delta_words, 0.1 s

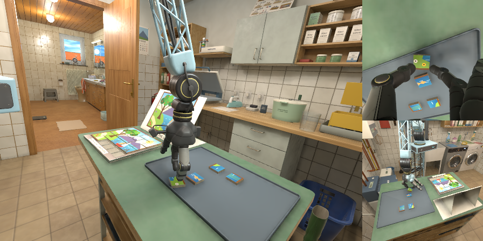R 14 306 505, 0 100 0, -28 0 96, 33, tips 0 -29 176, 30 123 158, 0 27 178, -30 123 158. Base. Camera 363, 2 26 97, 100 -8 0

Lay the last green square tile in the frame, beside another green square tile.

R left 1 down 6 open 1t500500500i500502499m500499500r500501499 B500500500
